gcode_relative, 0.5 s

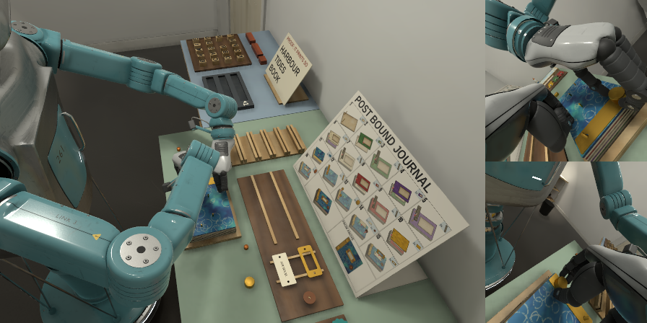R 418 -58 59, -1 2 -100, -22 97 2, 20, tips 15 27 124, 21 63 125, 4 61 126. L 507 -99 55, -3 -22 -98, 17 96 -22, 0, tips 21 -44 80, 17 -49 125, 6 -44 75. Base. Camera 425 -648 781, 17 65 -74, 97 -25 1

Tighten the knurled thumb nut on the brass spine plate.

T1 G91 G1 X-1.0 Y-0.1 Z-0.7 A-0.1 B-0.1 C-25.2 S0.2
T1 M100 (thumb) 2.1 18.1 -8.1
T1 M100 (index) -0.6 -11.9 -4.8
T1 M100 (middle) 0.8 -7.0 -3.3
T2 M100 (index) 1.5 5.8 -3.1
